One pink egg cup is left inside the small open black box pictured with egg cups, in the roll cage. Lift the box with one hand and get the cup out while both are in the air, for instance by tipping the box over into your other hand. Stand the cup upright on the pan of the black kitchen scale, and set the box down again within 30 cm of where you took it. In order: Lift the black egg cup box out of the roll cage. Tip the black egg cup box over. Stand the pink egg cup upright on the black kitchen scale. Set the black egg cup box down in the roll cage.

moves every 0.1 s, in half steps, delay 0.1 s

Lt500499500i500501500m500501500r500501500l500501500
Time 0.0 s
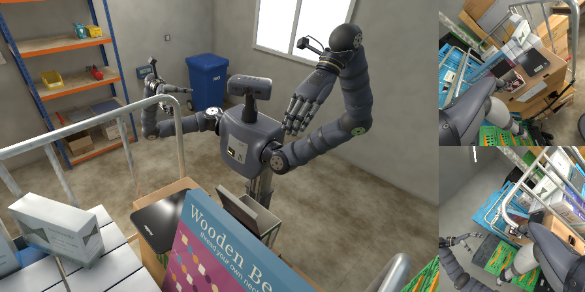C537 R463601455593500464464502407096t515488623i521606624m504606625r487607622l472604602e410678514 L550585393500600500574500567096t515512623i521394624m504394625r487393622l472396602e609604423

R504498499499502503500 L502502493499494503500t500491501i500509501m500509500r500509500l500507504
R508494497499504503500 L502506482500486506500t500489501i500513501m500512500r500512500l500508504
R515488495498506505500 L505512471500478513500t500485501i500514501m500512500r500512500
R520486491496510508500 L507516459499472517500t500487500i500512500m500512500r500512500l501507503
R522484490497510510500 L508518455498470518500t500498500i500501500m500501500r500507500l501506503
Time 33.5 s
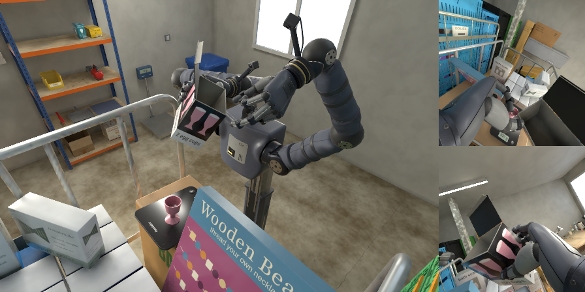C537 R484577403478517404416447510083t510499625i526599626m500594628r481595624l470604603e458601498 L506565372416552514513494599041t515494625i519469595m504407625r491468592l481466585e594604407

L498490505510492503500
L501496502505496502500
hold
hold
hold
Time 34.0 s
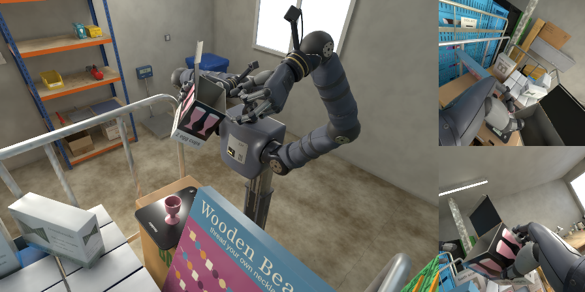C537 R484577403478517404416447510083t510499625i526599626m500594628r481595624l470604603e458601498 L505562373413548513506485599041t515494625i519469595m504407625r491468592l481466585e592602409

L498500501t500492500i502475524m500506500r498477522l495478520
Lt500487500i502457530m500512500r497457529l492457524
Lt500491500m500512500
Lt500493500i500478508m500512500
Lt500495499i500495501m500499500
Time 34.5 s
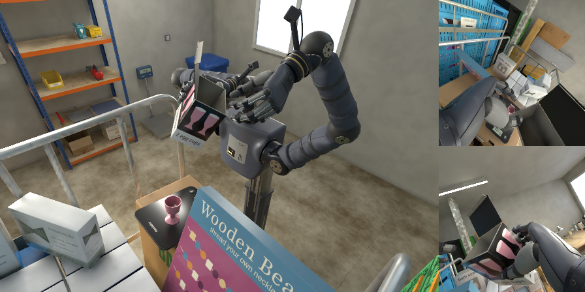C537 R484577403478517404416447510083t510499625i526599626m500594628r481595624l470604603e458601498 L505562373413548513506485599044t515484625i521432624m504417625r488432620l473430609e592602409

Lt500498500i500498500m500499500
L496502501i500499500m500504500
L480510505
L462520507499498498500
L449526507
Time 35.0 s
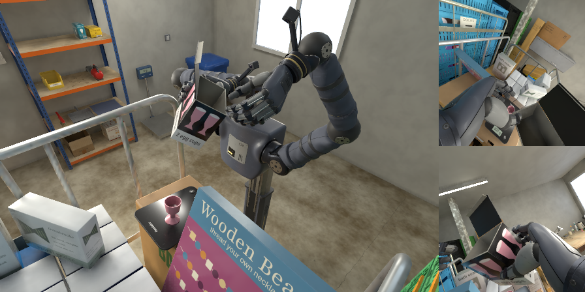C537 R485577403478517404416447510083t510499625i526599626m500594628r481595624l470604603e458601498 L504563373413548513506485599042t515481625i521426625m504422625r488425621l473423609e592602409

L446528508
L451526506
L461522505
L474516505
L482512504
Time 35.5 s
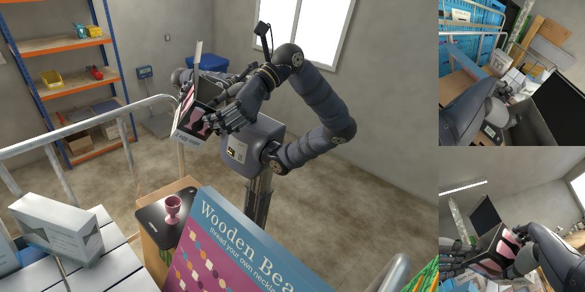C537 R484577403478517404416447510083t510499625i526599626m500594628r481595624l470604603e458601498 L490570375413549512505486599040t515481625i521425625m504425625r488425621l473423609e589601408

hold
hold
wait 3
L501498502
hold
hold
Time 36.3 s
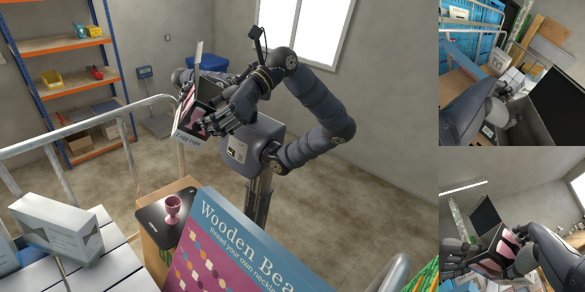C537 R484577403478517404416447510083t510499625i526599626m500594628r481595624l470604603e458601498 L488572376413549512505485599040t515481625i521425625m504425625r488425621l473423609e588601408

Lt500498500i500501500m500502500r500501500l500502500
Lt500494500i500505500m500505500r500504500l500505500
Lm500505500l500505500
Lt500495500i500505500m500505500r500504500l500505500
Lt500495500i500505500m500505500r500504500l500505500
Lt500495500i500505500m500505500r500504500l500505500
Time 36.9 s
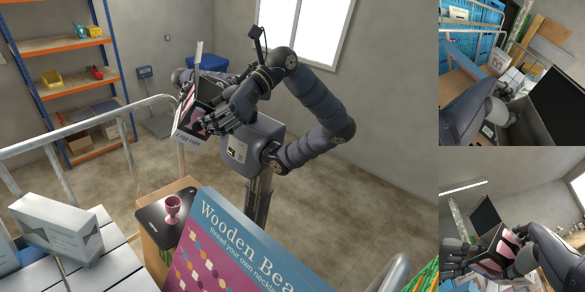C537 R484577403478517404416447510083t510499625i526599626m500594628r481595624l470604603e458601498 L488572376413549512505486599029t515475625i521431625m504431625r488430621l473429609e588601408

Lt500495500i500505500m500505500r500504500l500505500
Lt500495500i500505500m500505500r500504500l500505500
Lt500495500i500505500m500505500r500504500l500505500
Lt500495500i500505500m500505500r500504500l500505500
Lt500495500i500505500m500505500r500504500l500505500
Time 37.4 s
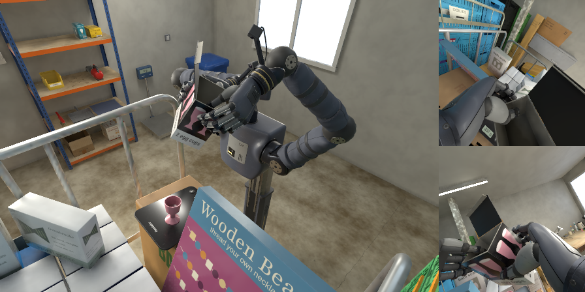C537 R484577403478517404416447510083t510499625i526599626m500594628r481595624l470604603e458601498 L488572376413549512505486599013t515467625i521439625m504439626r488436621l472437609e588601408

Lt500495500i500505500m500505500r500504500l500505500
Lt500495500i500505500m500505500r500504500l500505500
Lt500495500i500505500m500506500r500504500l500505500
Lt500499500i500506500m500505500r500504500l500505500
Lt501490496i499504498m500502498r500509500l500505500
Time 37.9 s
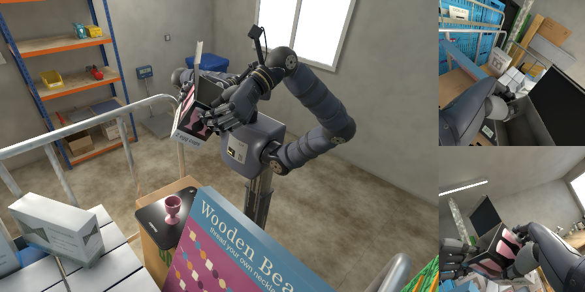C537 R484577403478517404416447510083t510499625i526599626m500595628r481595624l470604603e458601498 L488572376413549512505486599001t515462625i521446626m504446626r488442621l472445609e588601408

Lt503477490i499510495m500505496
Lt504465481i499515491m500508494
Li499516492r501505498l501502499
Lt506467483r501506497
L500498500i493516492
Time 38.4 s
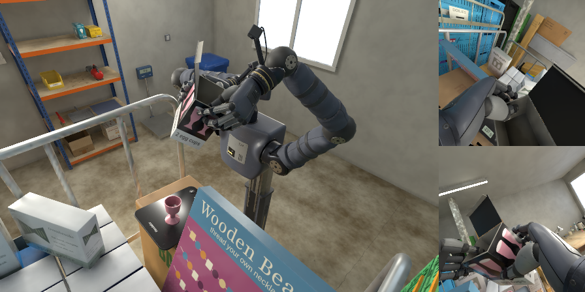C537 R484577403478517404416447510083t510499625i526599626m500595628r481595624l470604603e458601498 L488572376414549512505486599000t516460624i527449624m503448624r488448622l473449609e588601408

Lt503466482m501507497
hold
Li498515492
Li499516493m502508496
hold
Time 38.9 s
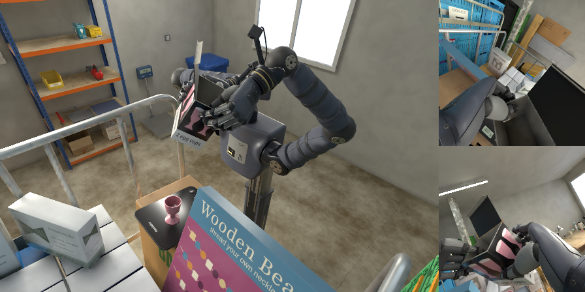C537 R484577403478517404416447510083t510499625i526600626m500595629r481595624l470604603e458601499 L488572376413549512506486599000t515460624i521448625m503447625r487448622l472449609e588601408

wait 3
Rt500513501i500497501m500496500r499495501l502500500
Rt500503500i500499500m500499500r500499500l501500500
Rt500499500i500501500m500501500r500501500l500501500
Rt500498500r500502500
Rt500497500i500503499
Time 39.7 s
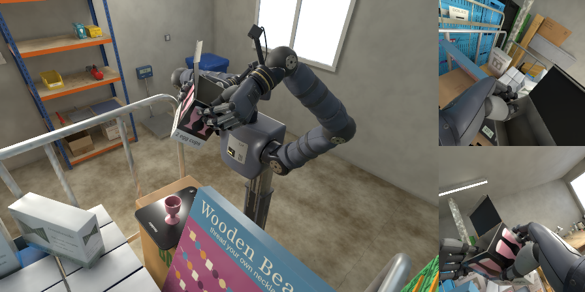C537 R484577403478517404416447510087t511497625i526602625m499596628r481597624l469604603e458601498 L488572376414549512505486599000t517460624i527449625m505448624r487448622l473449609e588601408

Rl501500500
Rt500498500r499501500l501500500
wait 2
R503494527t500502500i501502499
R501488552 L504504499500498500500
R490488569t500501500i501503499 L523524488501488497500t504466482
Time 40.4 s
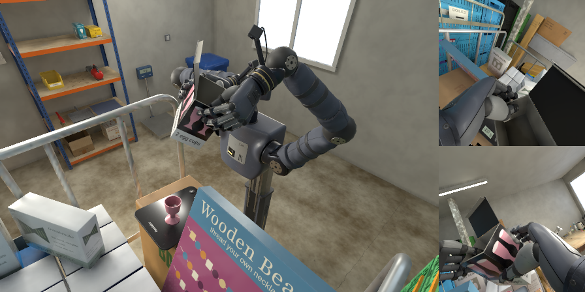C537 R485576407478517404416447510090t510494624i526601626m500596628r481598624l469604602e457601500 L488572375413549512505486599000t517460624i527449625m505448624r487448622l473449609e588601408

R476490572t502496500i498504499m501503499r502503499l502500500 L546546474500480494500e541522490
R467494564t503495499i497504499m503507498r502505499 L557560462499476490500t503466482
R465498552t504495499i496503499m503508498r502506499l503499500 L560566454501476489500t502466482
R459500548m503506498r502505499l502500500 L562568451501474489500t501466482
R458500550i498501500m502504499l502500500 L560568454501474489500
